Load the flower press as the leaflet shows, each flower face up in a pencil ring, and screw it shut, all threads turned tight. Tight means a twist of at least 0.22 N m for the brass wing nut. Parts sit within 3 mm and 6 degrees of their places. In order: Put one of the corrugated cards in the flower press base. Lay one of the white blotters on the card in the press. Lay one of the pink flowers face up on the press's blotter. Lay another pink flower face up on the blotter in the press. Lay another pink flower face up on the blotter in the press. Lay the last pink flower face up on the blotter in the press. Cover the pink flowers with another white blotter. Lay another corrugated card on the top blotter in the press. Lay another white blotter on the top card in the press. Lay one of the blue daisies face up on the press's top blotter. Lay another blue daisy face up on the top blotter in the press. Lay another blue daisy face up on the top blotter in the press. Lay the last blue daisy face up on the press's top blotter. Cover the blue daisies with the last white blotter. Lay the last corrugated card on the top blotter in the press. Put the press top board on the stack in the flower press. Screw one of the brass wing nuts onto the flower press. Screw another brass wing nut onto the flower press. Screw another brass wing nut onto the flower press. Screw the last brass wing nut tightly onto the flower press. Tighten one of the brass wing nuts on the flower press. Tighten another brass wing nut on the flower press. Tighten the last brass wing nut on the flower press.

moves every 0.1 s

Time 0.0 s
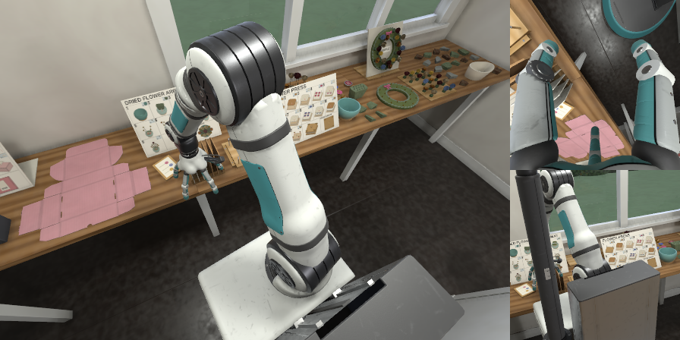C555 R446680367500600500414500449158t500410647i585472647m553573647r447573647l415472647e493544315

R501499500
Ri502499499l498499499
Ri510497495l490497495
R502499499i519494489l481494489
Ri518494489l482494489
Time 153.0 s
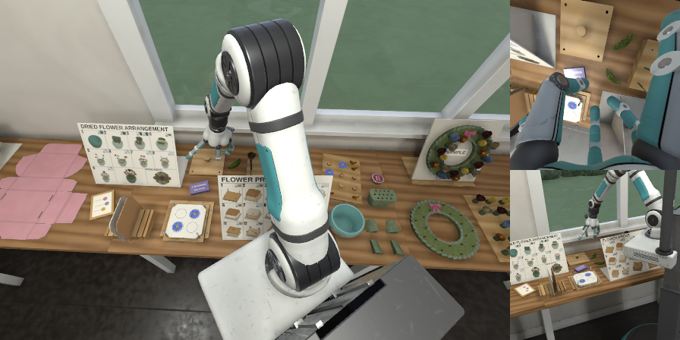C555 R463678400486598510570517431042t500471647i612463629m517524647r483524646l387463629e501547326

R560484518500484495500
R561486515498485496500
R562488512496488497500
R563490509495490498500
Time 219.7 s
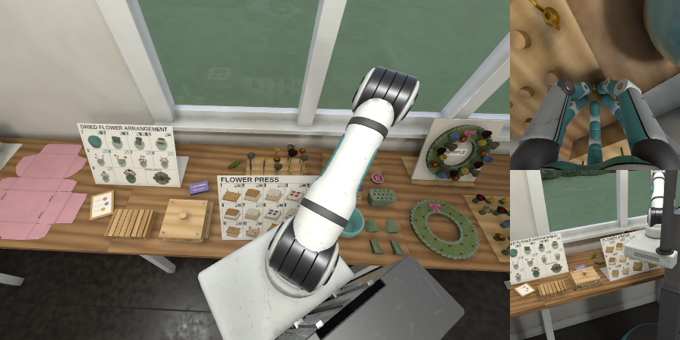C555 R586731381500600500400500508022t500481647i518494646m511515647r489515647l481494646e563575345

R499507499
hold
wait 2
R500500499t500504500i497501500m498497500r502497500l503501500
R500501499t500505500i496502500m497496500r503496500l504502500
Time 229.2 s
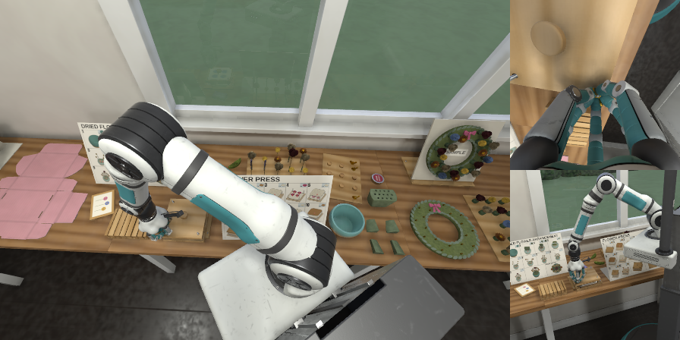C555 R407719330499600500424500435006t500491647i515495646m510511647r496508648l491498647e457569309

R505500500499544500500
R506500500499543499500t500513492m488483488
R506500499500543499500
R505500499500544500500
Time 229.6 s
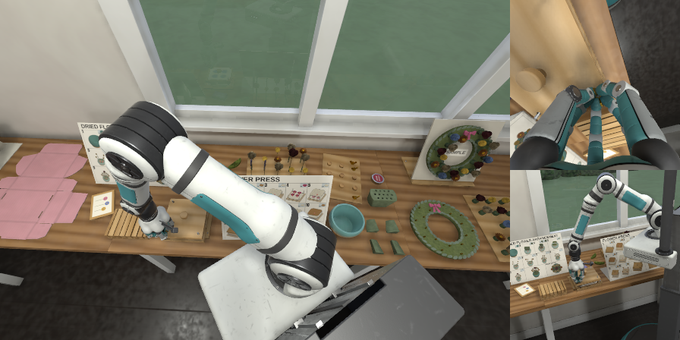C555 R408719330499600501400499493006t500491646i515495646m510511647r497508648l491498647e457568310

R505501498499544500500i485507490
R505501498499543500500
R504500497500543500500m487484488
R504500497500544499500
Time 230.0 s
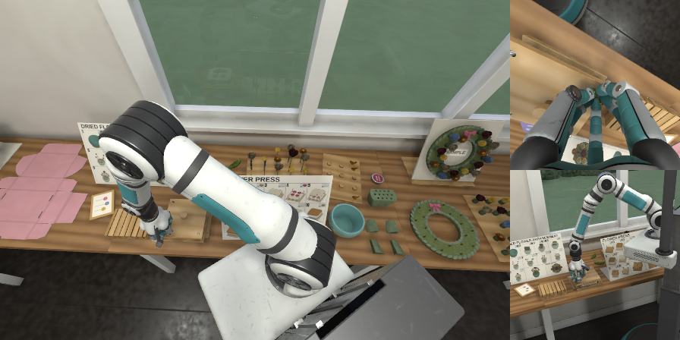C555 R409719329499600501416499555006t500491646i515495646m510512647r496508648l491498647e457568309

R504501497499544500500i485507491
R503501497499543500500
R503501496499543500500
R502501496500544500500
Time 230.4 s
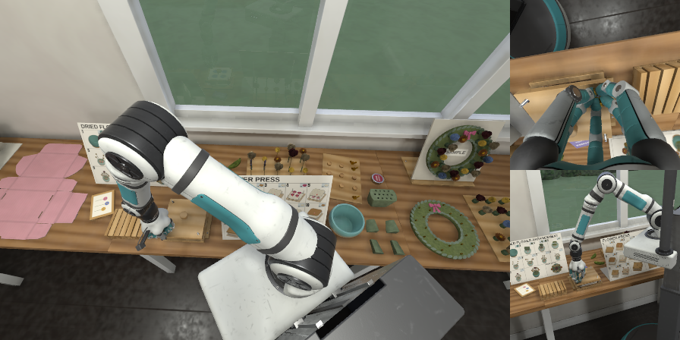C555 R409719328499600500466500594006t500491646i515495646m510512647r496508648l491498647e457568309

R502501496500544500500
R501501496499544500500
R501501496499543500500
R500501497500543500500
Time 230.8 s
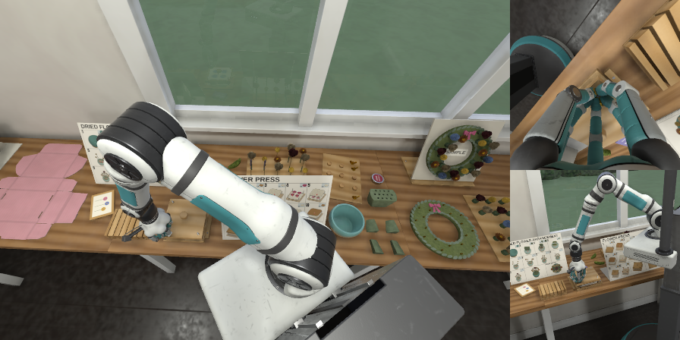C555 R409719328500600500529500596006t500491646i515495646m510512647r496508648l491498647e457568308

R500501497500544500500
R500501497499544501500
R499501498499543501500
R499501498500543500500m486484487
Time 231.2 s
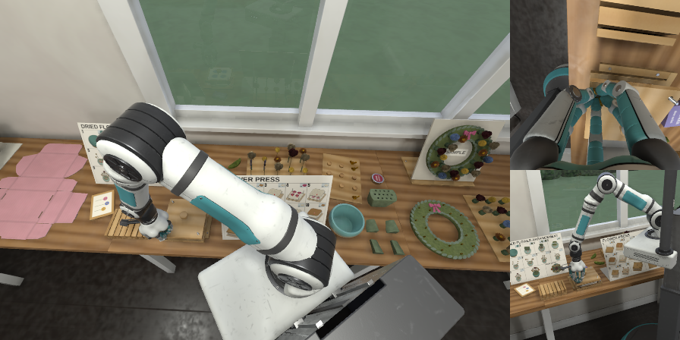C555 R408719327500600500576500565006t500491646i515495646m510512647r497508648l491498647e456568308

R499501498500544500500
R498501499500544500500i485508491
R498501499500543500500
R499501500500540501500
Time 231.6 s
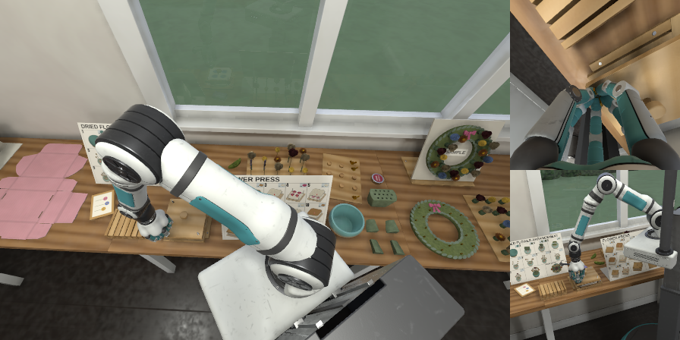C555 R408719327500600500600500506006t500491646i516496646m510512647r497508648l491498647e456569308

R500501500500526501500
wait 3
R500500499t500507496i492503495m493492494r506490493l510503494
Rt500501500i499500500m500499500r500499500l501500500
Rt500499500i501500500m500501500r499500500l499500500
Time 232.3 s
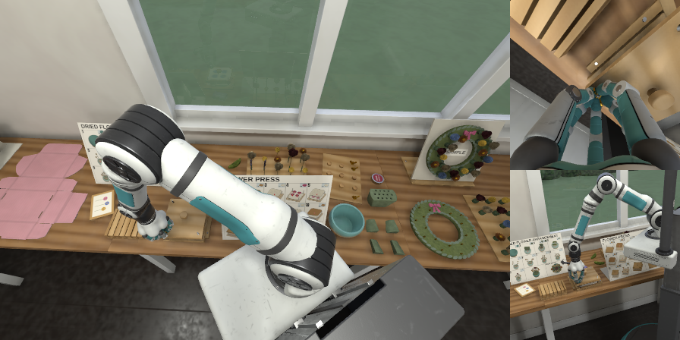C555 R407719327500600500599500483007t500491647i516495646m511512647r496509648l490498648e456569308

Rt500499500r500500499
R501500500t500499499i501500499m500500499r500500499l500500499
R501498500500499500500t500499500m500500499r499501499
R502488500500492500500t500495500i505499500m502503499r497503499l497498499
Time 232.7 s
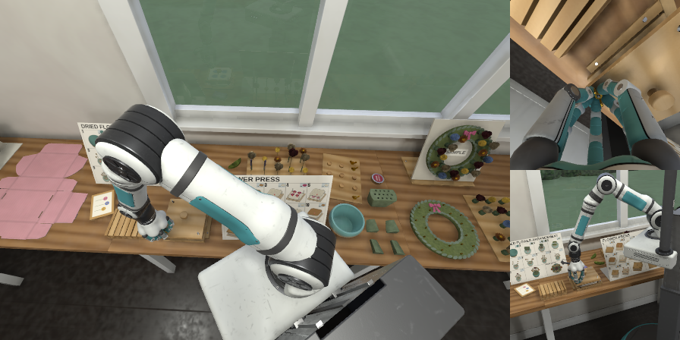C555 R407719327500600500599500484011t500489646i518495646m512514647r495510648l488498648e456569308

R501479500500482500500t500492500i506498500m502505499r495505499l494497499
R502483500500468500500i504498501m501504500r495505499
R502493500500455500500t500497500i501499500m500501500l496498500
R501499500500448500500i499500500m498499500r498501499
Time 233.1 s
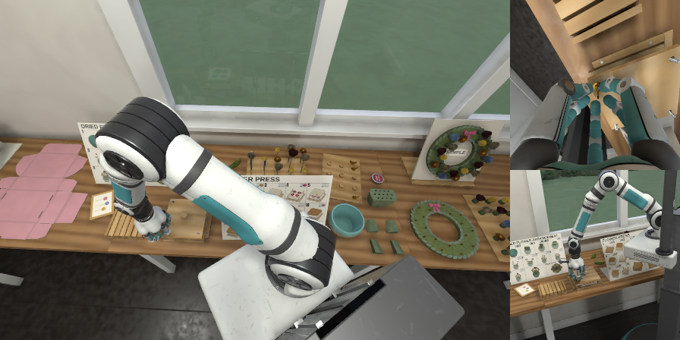C555 R407713327500600500598500520022t500482646i523493647m513518647r491514647l484495647e459565307

R501499500500447500500i498500500m498498500r499500500
R502499500500447500500i497500500m498498500
R502498501500447500500i497500500m498498500
R502499501500447500500i497501500
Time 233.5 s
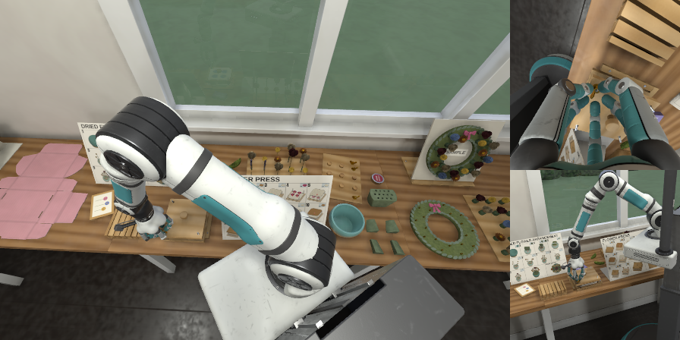C555 R408713327500600500555500584021t500482646i520493647m512516647r489515647l483494647e459565307

R501499501500448500500i497501500
R501499500500448500500
R502499500500447500500
R502499500500447500500
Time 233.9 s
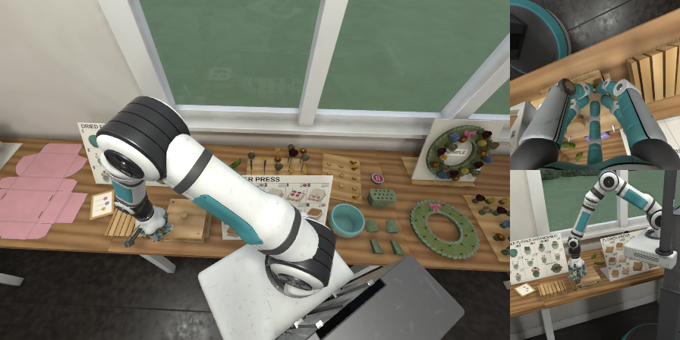C555 R408713328500600500479500598020t500482646i517494647m510515647r489515647l483494647e459565307

R502499501500447500500
R502499501500447500500
R502499500500447500500
R501499500500447500500
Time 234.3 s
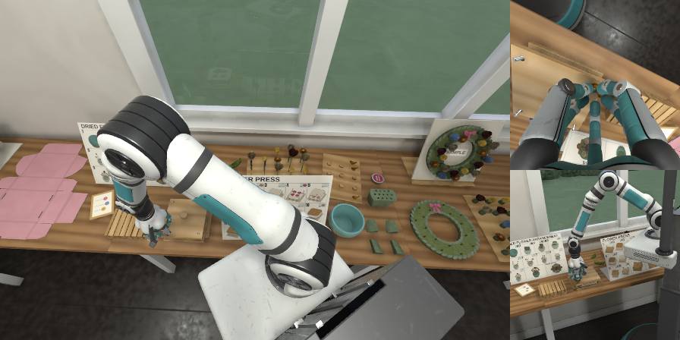C555 R408713328500600500411500545020t500482646i517494647m510515647r489515647l483494647e459564308

R501498500500448500500
R502499501500448500500
R502499501500447500500
R502499500501447500500
